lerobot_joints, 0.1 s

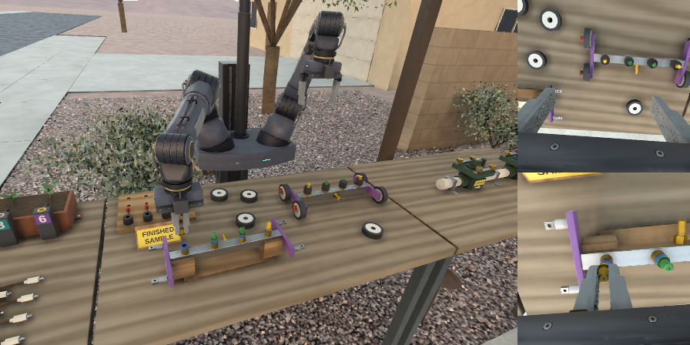R joints -1 62 -43 41 19 78 -23, 641 -367 146, 0 0 -100, -1 100 0, 11. L joints -28 19 1 75 -18 96 29, 430 113 408, 0 0 -100, 0 100 0, 110. Torso joints 591. Base. Camera 1260 -419 641, -82 34 -47, 35 93 6
{"right_j1.pos": -1.5, "right_j2.pos": 61.7, "right_j3.pos": -43.3, "right_j4.pos": 41.1, "right_j5.pos": 18.9, "right_j6.pos": 78.2, "right_j7.pos": -23.5, "right_grip.pos": 10, "left_j1.pos": -28.2, "left_j2.pos": 18.5, "left_j3.pos": 1.0, "left_j4.pos": 75.4, "left_j5.pos": -17.8, "left_j6.pos": 95.7, "left_j7.pos": 28.9, "left_grip.pos": 100, "t1.pos": 591.0, "forward.pos": 0.0, "left.pos": 0.0, "turn_left.pos": 0.0}

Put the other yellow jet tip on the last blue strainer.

{"right_j1.pos": -0.5, "right_j2.pos": 63.6, "right_j3.pos": -42.8, "right_j4.pos": 37.4, "right_j5.pos": 19.2, "right_j6.pos": 79.4, "right_j7.pos": -22.4, "right_grip.pos": 6, "left_j1.pos": -28.2, "left_j2.pos": 18.5, "left_j3.pos": 1.0, "left_j4.pos": 75.5, "left_j5.pos": -17.8, "left_j6.pos": 95.8, "left_j7.pos": 28.9, "left_grip.pos": 100, "t1.pos": 591.1, "forward.pos": 0.0, "left.pos": 0.0, "turn_left.pos": 0.0}
